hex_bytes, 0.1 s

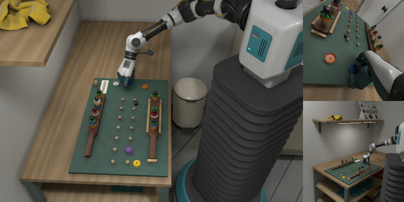R -114 1036 1151, 0 100 0, -37 0 -93, 19, tips 17 23 107, 17 70 108, 6 44 74, -10 40 66, -22 39 59. Base. Camera 1048, 0 71 70, 100 0 0

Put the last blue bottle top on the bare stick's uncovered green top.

800800800800800800D9D7FD8158007FE7E8800800800800800800800800800800800800800
